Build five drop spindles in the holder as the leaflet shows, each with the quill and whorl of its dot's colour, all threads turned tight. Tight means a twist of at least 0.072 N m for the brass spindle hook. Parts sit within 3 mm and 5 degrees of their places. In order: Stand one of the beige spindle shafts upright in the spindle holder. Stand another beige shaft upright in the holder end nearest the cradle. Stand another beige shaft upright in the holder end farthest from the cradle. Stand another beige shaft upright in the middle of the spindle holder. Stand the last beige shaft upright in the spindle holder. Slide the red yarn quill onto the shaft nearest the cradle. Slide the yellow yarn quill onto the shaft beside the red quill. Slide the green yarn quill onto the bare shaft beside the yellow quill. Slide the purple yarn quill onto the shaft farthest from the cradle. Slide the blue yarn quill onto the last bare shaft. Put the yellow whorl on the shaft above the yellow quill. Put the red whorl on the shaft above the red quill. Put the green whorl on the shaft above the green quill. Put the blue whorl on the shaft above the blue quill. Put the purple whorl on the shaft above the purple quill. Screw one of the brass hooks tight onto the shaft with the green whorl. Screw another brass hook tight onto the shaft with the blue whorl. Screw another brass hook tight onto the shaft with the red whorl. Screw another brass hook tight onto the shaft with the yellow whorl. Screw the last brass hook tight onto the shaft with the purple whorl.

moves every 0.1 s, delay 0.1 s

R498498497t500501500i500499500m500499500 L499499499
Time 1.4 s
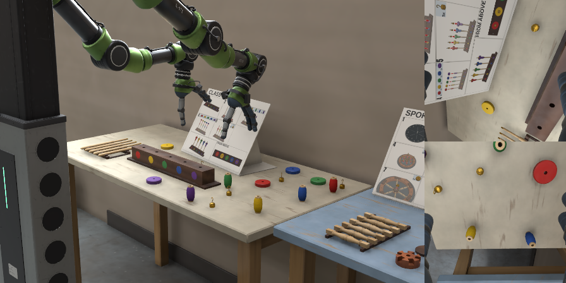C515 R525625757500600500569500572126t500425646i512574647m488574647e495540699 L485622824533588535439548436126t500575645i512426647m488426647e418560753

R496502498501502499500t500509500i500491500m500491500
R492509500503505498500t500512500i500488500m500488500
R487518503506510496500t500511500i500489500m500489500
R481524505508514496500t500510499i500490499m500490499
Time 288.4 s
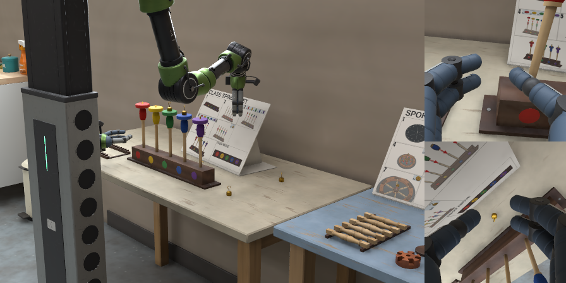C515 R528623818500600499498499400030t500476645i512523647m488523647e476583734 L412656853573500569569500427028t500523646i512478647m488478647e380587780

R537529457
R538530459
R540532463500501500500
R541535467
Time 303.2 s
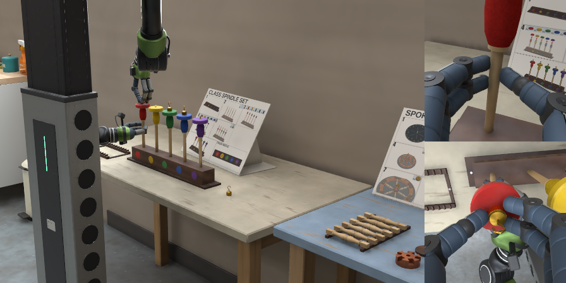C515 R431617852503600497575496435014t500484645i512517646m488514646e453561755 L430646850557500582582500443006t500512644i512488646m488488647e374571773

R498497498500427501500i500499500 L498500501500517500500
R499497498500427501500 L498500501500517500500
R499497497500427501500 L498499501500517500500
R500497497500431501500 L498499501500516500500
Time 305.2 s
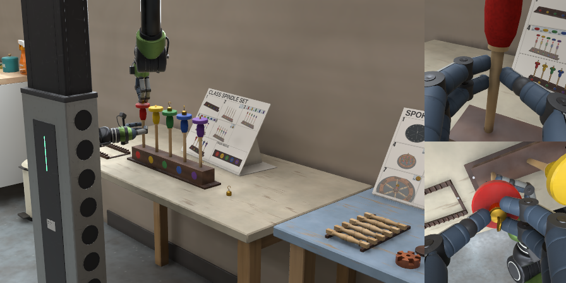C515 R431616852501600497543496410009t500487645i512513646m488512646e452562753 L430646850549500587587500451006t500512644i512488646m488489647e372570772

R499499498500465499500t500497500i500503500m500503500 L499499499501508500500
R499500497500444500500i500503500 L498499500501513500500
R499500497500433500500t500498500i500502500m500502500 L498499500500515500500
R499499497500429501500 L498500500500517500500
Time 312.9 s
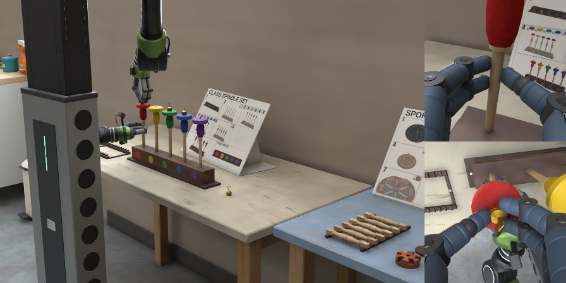C515 R431616852503600497559496419007t500488644i512512646m488512646e453561754 L430646850553500585585500447006t500513645i512489646m488489646e373571772

R500499500501512500500t500498500i500503500m500503500
Rt500497500i500503500m500503500 L500500498500499500500
hold
hold
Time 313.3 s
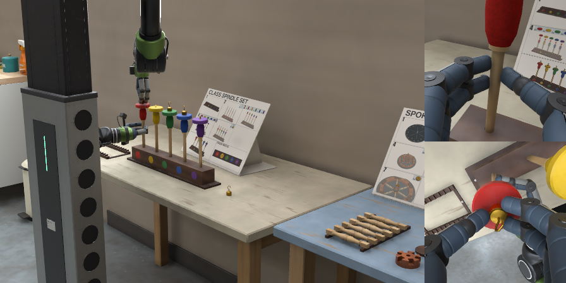C515 R431616853501600497538497407013t500485645i512515646m488515646e452562753 L430646851548500588588500452006t500513645i512489646m488489646e371570772

hold
R499499498500480499500 L499499499500505500500
R499499497499460499500 L499499500500509500500
R499499497500441500500 L499499500500514500500
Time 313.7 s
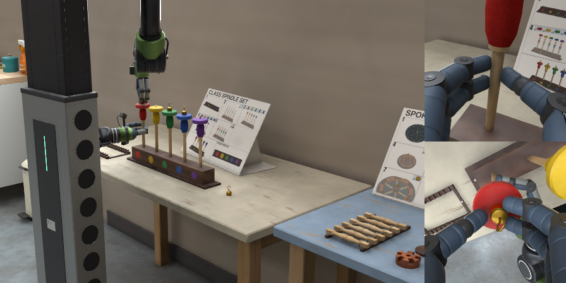C515 R431617852502600497542497409015t500484645i512516646m488516646e452562753 L430646850549500587587500451006t500513645i512489646m488489646e371570772

R499499497500433501500 L499499501500516500500
R499499498500429501500t500499500i500501500m500501500 L498499501500517500500
R499498498500427501500 L498500501500517500500
R499498498500427501500t500498500 L498500500500517500500
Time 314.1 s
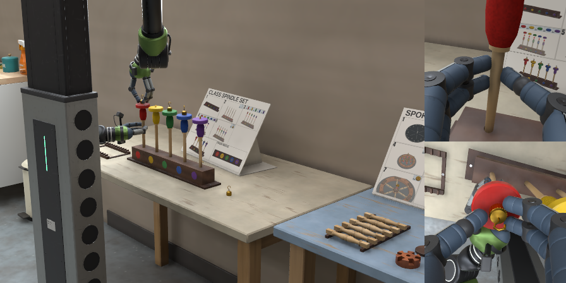C515 R431617852504600499592496462016t500483645i512516646m488516646e454558760 L430646851564500577577500436006t500513645i512489646m488489646e376571776

R499498497500427501500 L498499500500517500500
R500498497500431501500t500499500m500501500 L498499500500516500500
R500498496499437501500t500503501i500496500m500497501 L498499500500514500500
R500499496499454501500i500495500 L499499500500510500500
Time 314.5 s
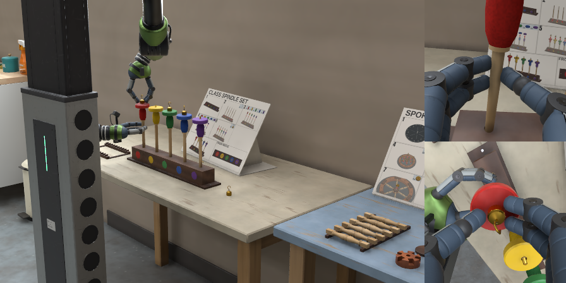C515 R431616851503600502589496546018t500482645i512517646m488517646e453549773 L430646851578500563563500422006t500513645i512489646m488489646e378572785

Rt500504500m500496500
R500499498500508500500t500502499i500498499m500498499 L501499499500499500500
R500499499500535499500t500505498i500496498m500496498 L501499497500492500500
R500499499500556499500t500505498i500495498m500496498 L502499497501487500500
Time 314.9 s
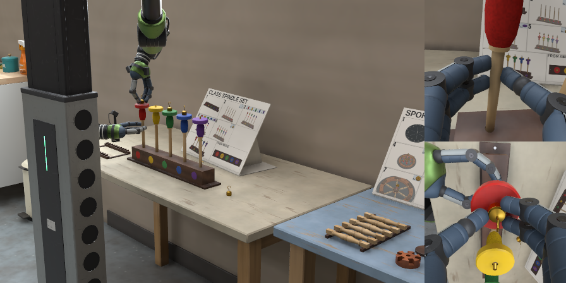C515 R430616851502600503566497575012t500485645i512514647m488513647e451544778 L430646851583500556556500417006t500513645i512489646m488489646e377572790

R500499500500567500500 L502499497501484500500
R499499500501571500500t500505498i500495499m500496499 L502499497500483500500
R499499500501573501500t500507497i500494498m500495498 L501499497500483500500
R499499500501573500500t500508497i500493498m500494498 L501499497500483500500
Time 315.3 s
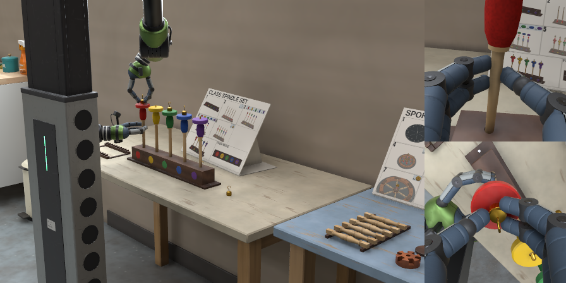C515 R431617852504600500599496512009t500486645i512513646m488512646e454553767 L430646851572500569569500428006t500513645i512489646m488489646e377572781

R500499500501572500500t500509497i500492497m500493498 L501499497500483500500
R500499500501569500500t500510496i500491496m500492497 L501499497500484500500
R501499500501563500500t500508497i500493497m500493498 L501500497500485500500
R500499500502546500500t500502499i500498499m500498499 L501500498500489500500
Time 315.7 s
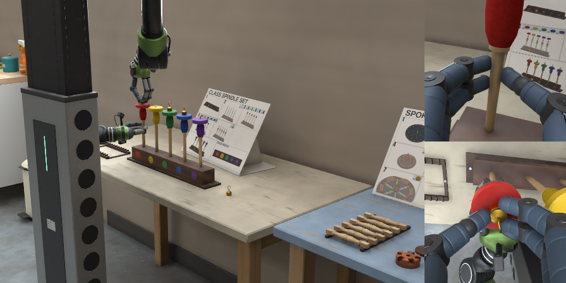C515 R431616852503600497573495432008t500487644i512512646m488512646e453560756 L430646851557500582582500443006t500513645i512489646m488489646e374571773

R500499500t500499500i500501500m500501500
R499499499501492500500t500497500i500502500m500503500 L500499499500502500500
R499499498500465500500i500502500 L499499500500508500500
R499499497500444500500 L499499500500513500500
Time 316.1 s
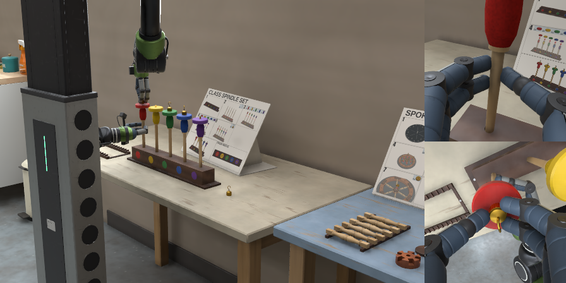C515 R431617852502600497544496410011t500486644i512514646m488513646e452562753 L430646850549500587587500451006t500513645i512489646m488489646e371570772

R499499497500434500500i500501500 L498500500500516500500
R499499497500429501500 L498500500500517500500
R499498498500427501500 L498500500500517500500
R499498498500427501500i500501500m500501500 L498499501500517500500
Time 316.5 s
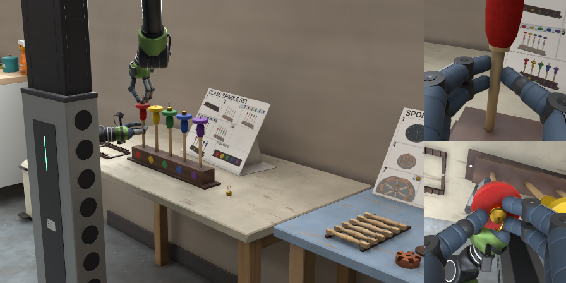C515 R431617852504600499592495462014t500484644i512515646m488515646e454558759 L430646851563500577577500437006t500513645i512489646m488489646e376571776

R500499497500427501500t500499500i500502500m500502500 L498499501500517500500
R500499497499431501500 L498499500500516500500
R500498496499437500500t500501501i500496500m500497500 L498499500500515500500
R500498497499454500500t500502501m500497501 L499499500500511500500
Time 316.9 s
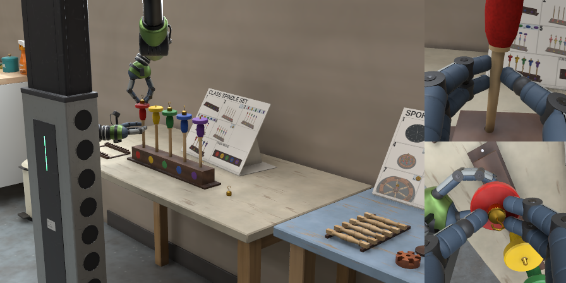C515 R431617851503600502589496546016t500484644i512517646m488516646e453549772 L430646851578500563563500422006t500513645i512489646m488489646e378572785

Rt500503501m500497501
R500499498500508500500t500501500i500499500m500499500 L501499498500498500500
R500499498500535500500t500504498i500496498m500497498 L502499497500491500500
R500500499500556500500 L502499496500487500500
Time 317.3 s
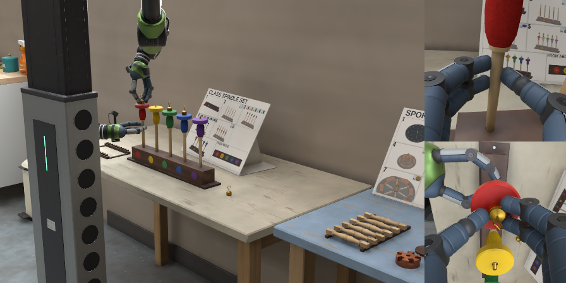C515 R430616851502600503566496575012t500485646i512514647m488513647e451544778 L430646851583500556556500417006t500513645i512489646m488489646e377572790

R500499500500567500500 L502499496501484500500
R499499500501571500500t500506498i500495499m500495499 L502499497500483500500
R499499500501573501500t500507497i500494498m500494498 L501499497500483500500
R499499500501573501500t500508497i500493498m500493498 L501499497500483500500
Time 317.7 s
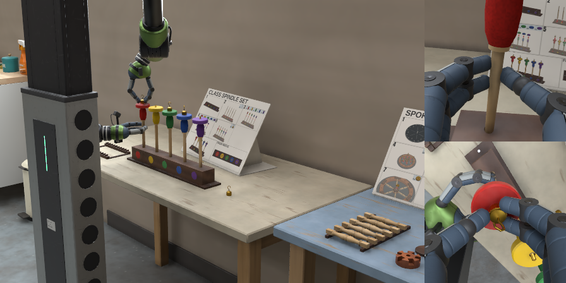C515 R431617852504600500599496512009t500486644i512513646m488513646e454553767 L430646851572500569569500428006t500513645i512489646m488489646e377572781

R500499500501572501500t500509496i500492497m500492497 L501499497501483500500
R500499500501569500500t500510496i500491497m500491497 L501500497500484500500
R501499500501563500500t500508497i500493498m500493498 L501500498500485500500
R500499500501546500500t500503499i500498499m500498499 L501500498500489500500
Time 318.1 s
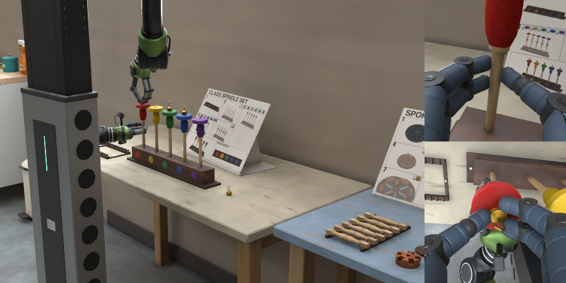C515 R431617852503600497573496432007t500487644i512512646m488512646e453561756 L430646851557500582582500443006t500513645i512489646m488489646e374571773

R500499500501527500500t500499500i500501500m500501500
R500499500501512500500t500498500i500502500m500503500 L500500499500497500500
Rt500497500i500502500
hold
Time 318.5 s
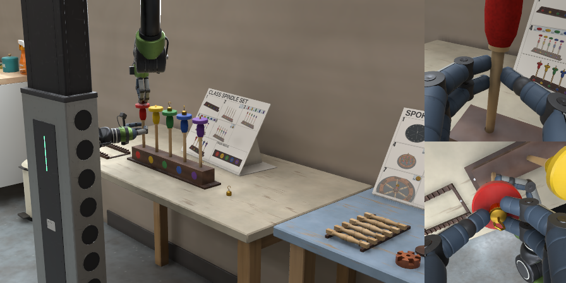C515 R431617853501600497539497408011t500486644i512514646m488514646e452562753 L430646851548500588588500452006t500513645i512489646m488489646e371570772

Rt500499500
hold
R500499498500496500500t500501500 L500499498500501500500
R500499498499480499500 L499499499500505500500
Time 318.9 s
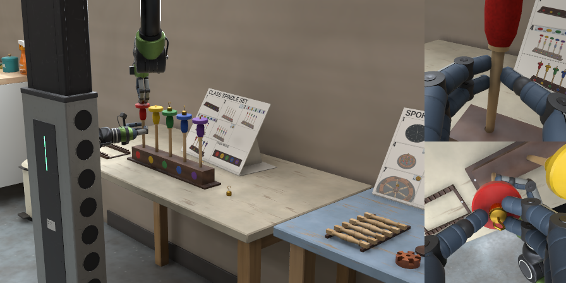C515 R431617852501600497538497408014t500484644i512515646m488515646e452562752 L430646851548500588588500452006t500513645i512489646m488489646e371570772

R499499498499461499500 L499499499500509500500
R499499497500444500500 L499499500500513500500
R499499497500434501500 L499499501500516500500
R499499497500429501500 L498499501500517500500
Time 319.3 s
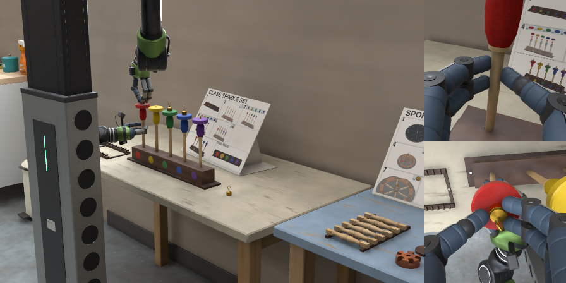C515 R431617852504600497576495435013t500485644i512515646m488515646e453561755 L430646851557500582582500443006t500513645i512489646m488489646e374571773

R499498498500427501500 L498500501500517500500
R499499498500427501500 L498500500500517500500
R499499498500427501500 L498499500500517500500
R500499497500430501500 L498499500500516500500
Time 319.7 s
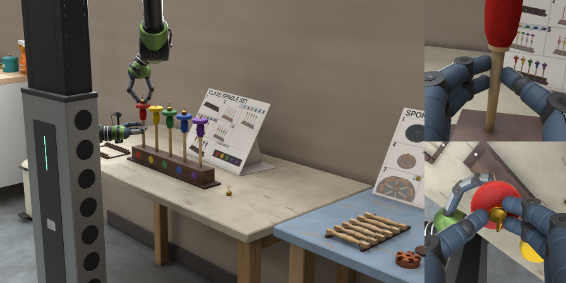C515 R431617851504600501599496516013t500485644i512515647m488515646e454554766 L430646851573500569569500427006t500513645i512489646m488489646e377572780

R500498497500437501500t500501501i500497500m500497500 L498499500500515500500
R500498496499455501500t500501500i500498499m500498499 L499499500500511500500
Rt500506498i500494498m500495498
R500499498500508500500t500511495i500491496m500492497 L501499498500498500500
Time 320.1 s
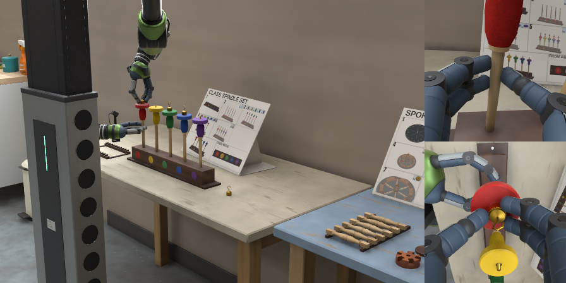C515 R431617851502600503566497575012t500485645i512514646m488513646e451545777 L430646851583500556556500417006t500513645i512489646m488489646e377572789

R500499499500535499500t500509496i500492497m500494498 L502499497500491500500
R500499499500556499500t500508497i500492497m500493498 L502499496500487500500
R499498500500566500500 L502499496500484500500
R499499500501571501500 L502499496500483500500
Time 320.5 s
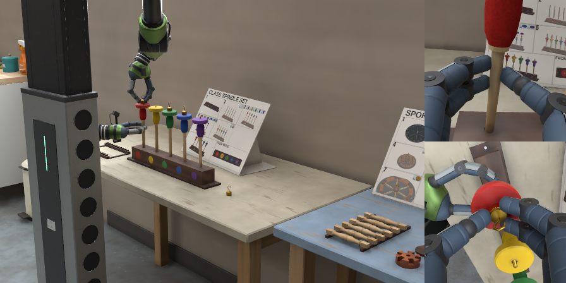C515 R431617851504600501590496542008t500487644i512513646m488512645e452548774 L430646851577500564564500423006t500513645i512489646m488489646e378572785

R499499501501572501500t500509497i500491497m500492497 L501499497500483500500
R500499500501573500500 L501500497500483500500i500510495m500510496
R500499500501572500500i500490497m500491497 L501499497501483500500
R500499500501569500500t500510496 L502499497500483500500
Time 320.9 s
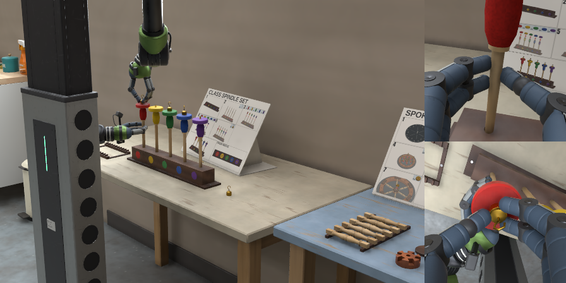C515 R431617852504600498591495458007t500487644i512512646m488511645e454557761 L430646851563500578578500437006t500513645i512489646m488489646e377571776

R500499500501563501500t500508497i500493498m500494498 L501499497500485500500
R500499500501546501500t500503499i500498499m500498499 L500500498500489500500
Rt500499500i500501500m500501500 L500500498
R500499499501493500500t500498500i500502500m500502500 L500500499500502500500
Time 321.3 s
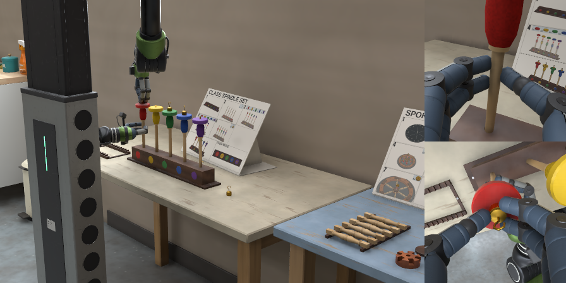C515 R431617852501600496544496410008t500487644i512513646m488512646e452562753 L430646850549500587587500451006t500513645i512489646m488489646e372570772

R499499498500465499500t500498500i500502500m500502500 L499499499500508500500
R499499497500444499500 L499499500500513500500
R499499497500433500500 L499499500500516500500
R499499497500429501500 L498500500500517500500
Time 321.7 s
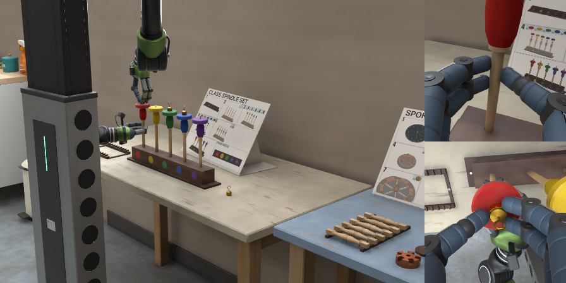C515 R431617852504600497576495435013t500485644i512515646m488514646e453561755 L430646851557500582582500443006t500513645i512489645m488489646e374571773

R498499498500427502500 L498500500500517500500
R499499497500427501500 L498500501500517500500
R499499497500427501500 L498499501500517500500
R500498496499430501500m500500499 L498499500500516500500
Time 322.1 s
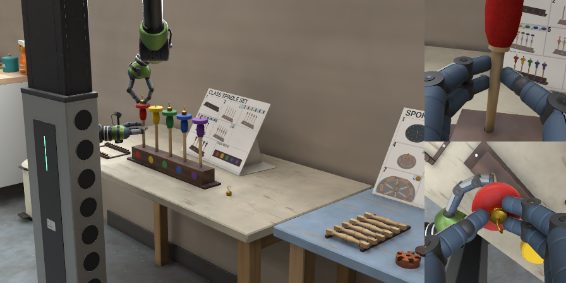C515 R431617852504600502599496516013t500485644i512515646m488515646e454554766 L430646851573500569569500427006t500513645i512489645m488489646e377572780

R500498496499437500500t500501501i500497500m500498500 L498499500500515500500
R501498496499454500500t500501500i500498499m500499500 L499499500500511500500
R500498497499476500500t500506498i500494498m500495499
R500499498499508500500t500511495i500491496m500492497 L501499498500498500500
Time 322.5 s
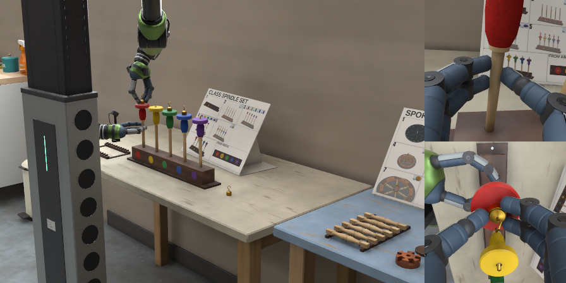C515 R431617851502600503566496575012t500485645i512514646m488514646e451545777 L430646851583500556556500417006t500513645i512489645m488489646e377572789

R500499499500535500500t500507497i500494498m500495498 L501499497500491500500
R500499499500556500500t500506498i500494498m500495498 L502499496501487500500
R500499500501566500500m500494498 L502499496501484500500
R499499500500571500500t500506498i500494498 L502499496501483500500
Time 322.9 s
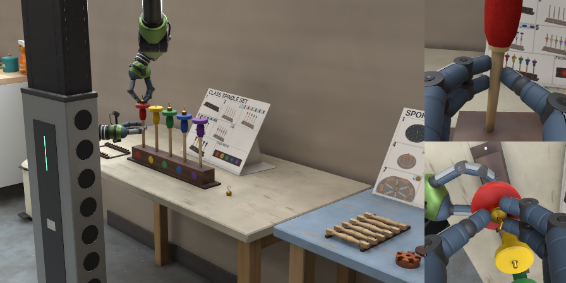C515 R431617851504600501590496543008t500487644i512512646m488512645e452548774 L430646851577500564564500423006t500513645i512489645m488489646e378572785

R499499500501573500500t500508497i500493498m500493498 L501499497500483500500
R499499500501573501500t500509496i500492497m500492497 L501499497500483500500
R500499500501572501500t500510496i500491497m500491497 L501499497500483500500
R501499500501569501500 L501499497500483499500
